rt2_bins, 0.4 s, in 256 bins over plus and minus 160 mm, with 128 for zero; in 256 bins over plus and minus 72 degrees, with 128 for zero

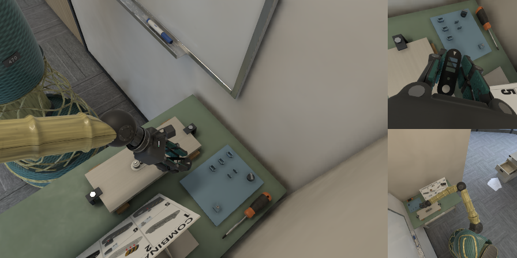R 846 -13 890, 54 30 -78, 49 -87 1, 35. Base. Camera 971 -270 1595, -17 46 -87, 87 49 10

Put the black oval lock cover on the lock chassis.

0 81 122 137 128 127 170 254 128 128 128
